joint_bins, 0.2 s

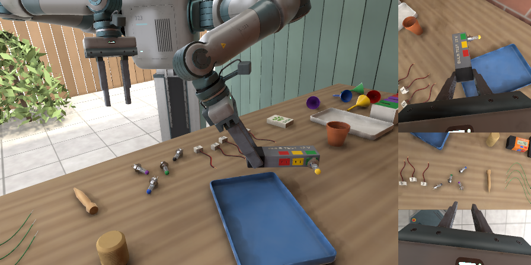R joints 101 10 -94 99 -91 82 46, 589 72 194, 20 7 -98, 68 -73 9, 44. L joints 98 42 -115 85 80 -95 -36, 653 448 89, -10 49 -87, 98 20 0, 48. Torso joints 688. Camera 1232 487 416, -87 -26 -41, -26 96 -6

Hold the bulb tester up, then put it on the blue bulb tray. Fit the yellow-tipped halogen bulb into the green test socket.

128 128 128 128 128 128 128 87 132 132 122 140 117 140 109 75 129
